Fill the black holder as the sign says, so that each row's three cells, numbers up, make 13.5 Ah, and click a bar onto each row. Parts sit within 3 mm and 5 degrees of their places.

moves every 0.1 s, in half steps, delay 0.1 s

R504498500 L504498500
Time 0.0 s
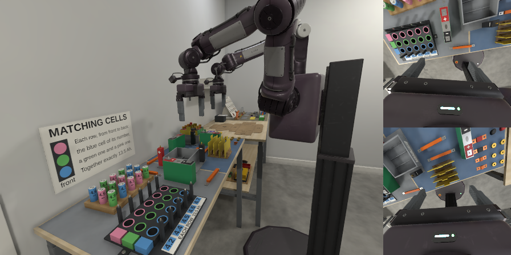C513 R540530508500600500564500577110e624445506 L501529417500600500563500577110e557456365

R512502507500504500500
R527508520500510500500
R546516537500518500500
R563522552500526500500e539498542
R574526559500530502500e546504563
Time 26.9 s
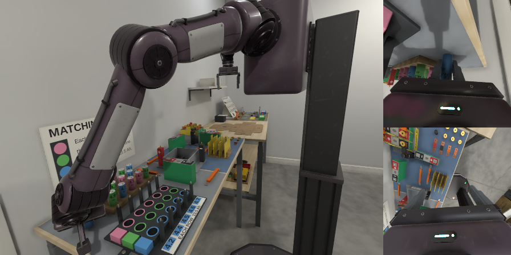C513 R558504527500600500600500498110e632428524 L414597367467570563412500453025e483485329

hold
hold
hold
L502490502498500500500
L500478502496500498500
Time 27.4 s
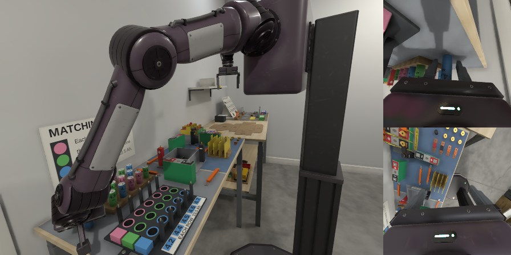C513 R558504527501600500600499498110e632428524 L414598367467570563412500453046e483485329

L500476500490498494500
L504486498480498490500
L504492498472500484500
L504494498468500482500e494476502
L504492498466500482500
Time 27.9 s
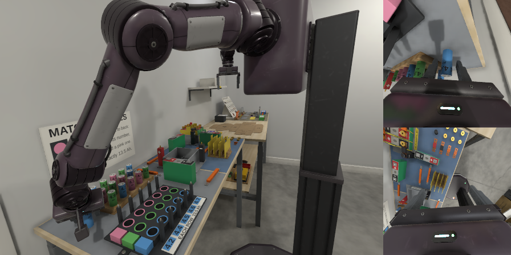C513 R558504527500600500600500498110e632428524 L414594367471579554412500452046e482476327

L506492496466500480500
L504490498466498480500
L504490496466498482500
L506490496466500482500
L504488496466500482500
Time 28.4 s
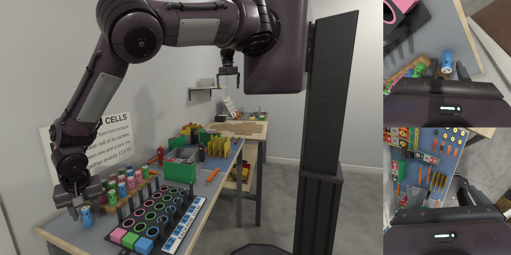C513 R558504527501600500600499498110e632428524 L415592366487596524413500451046e477473333

L504488496470498484500e472510558
L504492498478498488500e480514548
L506496498486498492500
hold
hold
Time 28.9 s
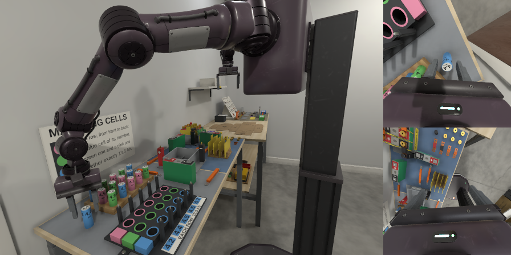C513 R558504527501600500600499498110e632428524 L415590365500600500413500451046e472474344

hold
hold
hold
L502508502
L502516502500502500460
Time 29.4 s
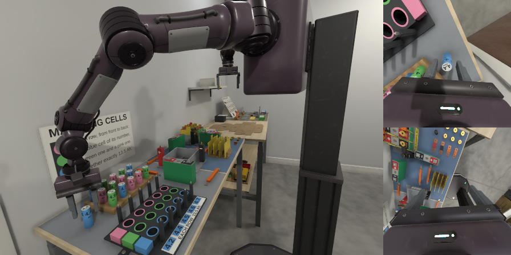C513 R558504527500600500600500498110e632428524 L415590365500600500413500450046e471474345

L504512500500500500460
L504502498500500500460
hold
L502498500500500500460
L502498500500500500471
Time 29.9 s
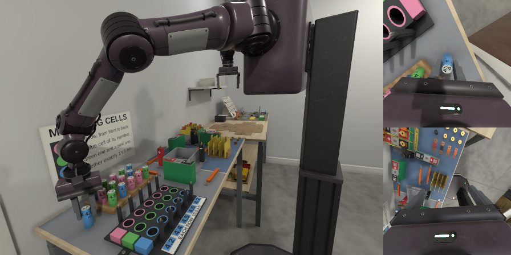C513 R558504527500600500600500498110e632428524 L415593365500600500413500451025e471475346

hold
hold
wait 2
L502484500
L502468500
L504450500
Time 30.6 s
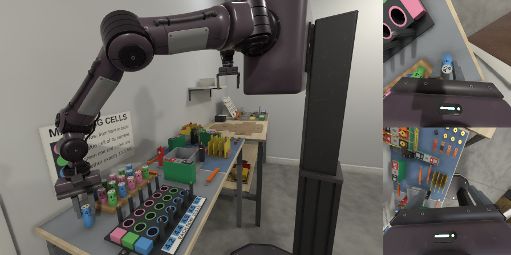C513 R558504527500600500600500498110e632428524 L415592365500600500413500451025e471475346

L504434500
L510414496500498500500
L522404494
L554426484
L586458474
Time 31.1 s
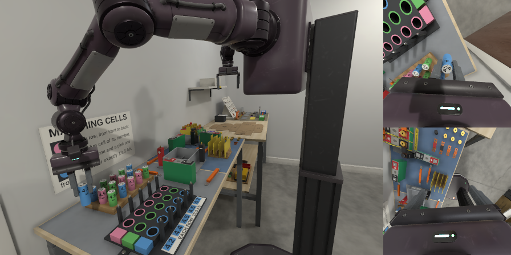C513 R558504527501600500600499498110e632428524 L417572365500600500413500450025e475465335

L604482469
L608492471
L608496477500498500500
L610498485
L610500491
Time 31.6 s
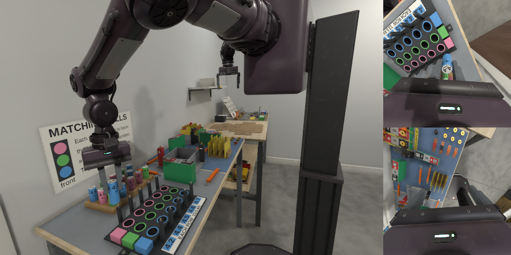C513 R558504527500600500600500498110e632428524 L447567357499600500414499449025e494465313

L608500497e566512462
L604502515
L590510533
L560534528500498498500
L526552516
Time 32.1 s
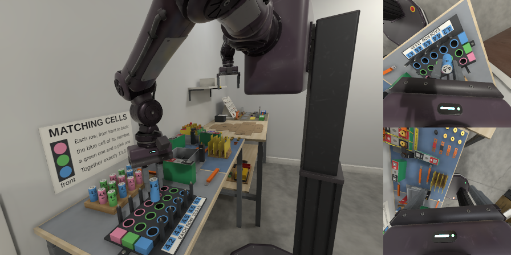C513 R559504527500600500600500498110e631428524 L473569361500600500414500449025e508467304

L506554506
L502544500e464492518
L502524498
hold
hold
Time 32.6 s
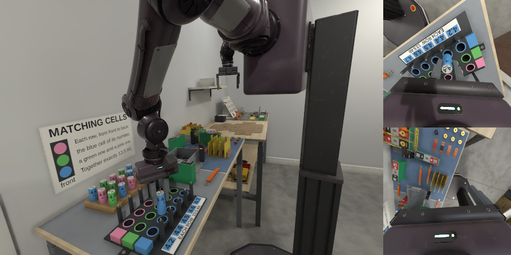C513 R558504527501600500600499498110e632428524 L475580362501600500414500449025e500465308

hold
L500512498
L500528496
L502534498
L502534498
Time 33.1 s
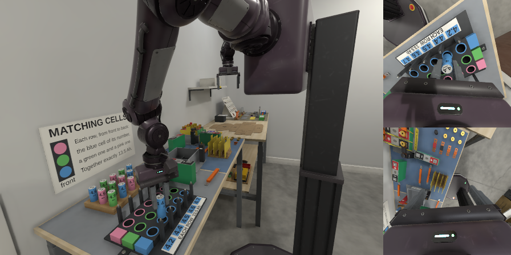C513 R558504527500600500600500498110e632428524 L475584361500600500414500449025e499466310

L502530500
L502526500
L504516500
hold
hold
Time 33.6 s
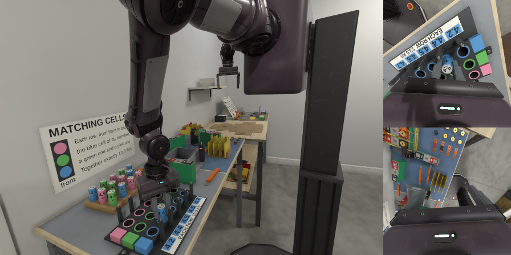C513 R558504527500600500600500498110e632428524 L475591361500600500414500449025e494467313

hold
hold
L502498500500500500510
hold
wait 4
L502486498
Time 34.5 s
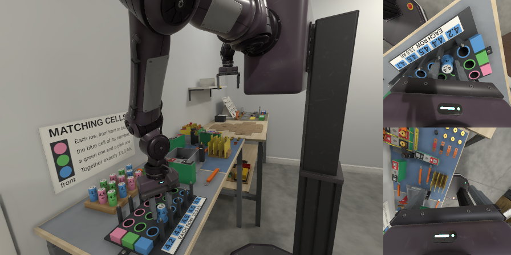C513 R558504527500600500600500498110e632428524 L475591361500600500414500449035e494467313

L502464498
L496442506500496500500
L488426518500486500500
L476434538500462500500
L462464556500430500500
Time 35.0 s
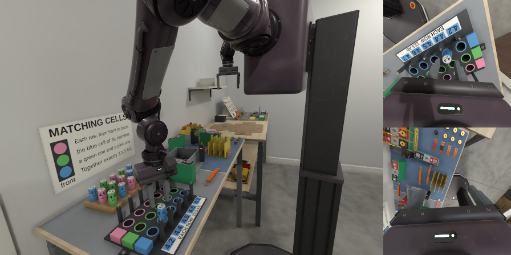C513 R558504527500600500600500498110e632428524 L473579363500600500417500445035e499465309

L448486570498412500500
L442496578500406500500
L442498580500402500500
L446498576500402500500
L446498576500402500500
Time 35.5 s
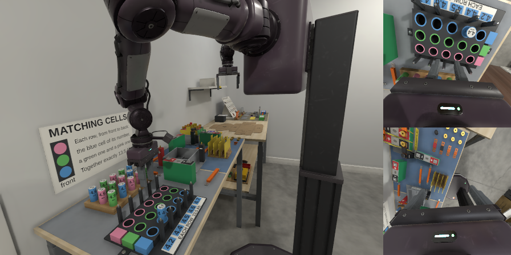C513 R558504528501600500600499498110e631428524 L459575382500600500481500402035e483467323

L446498576500402502500
L444498578500402502500e456512582
L446500576500404500500e462512584
L444498574500404500500
L446500574500404502500
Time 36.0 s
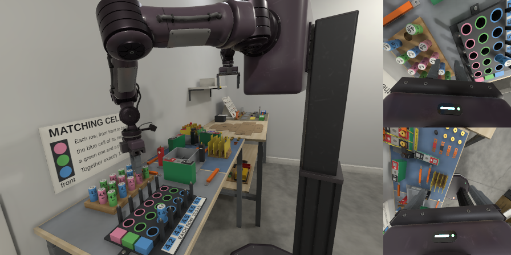C513 R558504527500600500600500498110e632428524 L444575404500600500567500426035e471471344

L450502570500406502500
L458506560500412500500
L468514546500434500500
L480526528500470502500
L488524516
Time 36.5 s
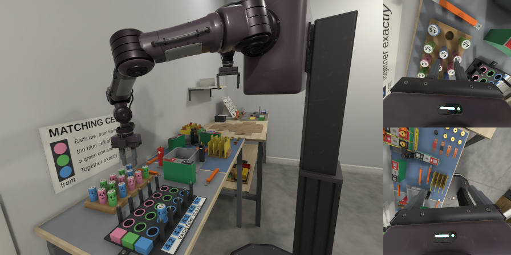C513 R558504528500600500600500498110e632428524 L431577422501600500600499498035e467477365

L496512504
hold
hold
hold
hold
